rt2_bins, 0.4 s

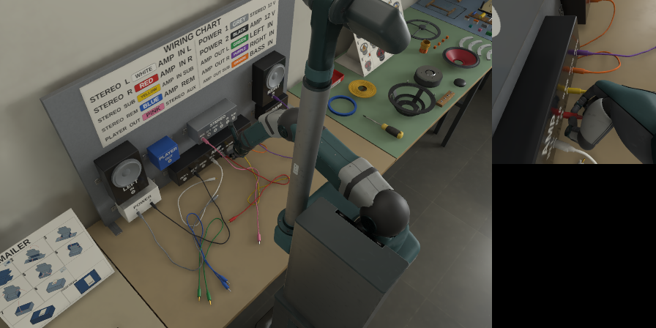R 141 698 45, -48 62 -62, 76 -7 -65, 0, tips 15 35 107, 18 55 110, 6 45 63. Base. Camera -557 -164 1326, 44 46 -77, 72 -69 0

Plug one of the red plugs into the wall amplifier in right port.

0 124 129 129 128 128 128 255 128 128 128 128 128 128 128 128 128 128 128 128
